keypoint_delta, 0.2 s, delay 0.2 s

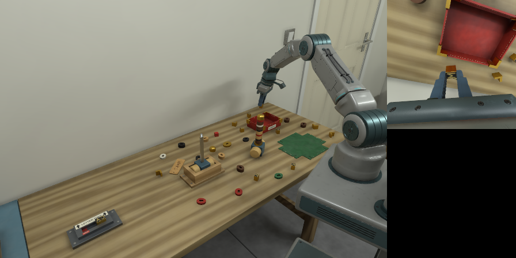R 355 667 1426, -14 98 10, -58 0 -82, 19. Base. Camera 769, -2 50 87, 100 4 0

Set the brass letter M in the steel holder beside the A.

R500500500488500485510500515 B428492629
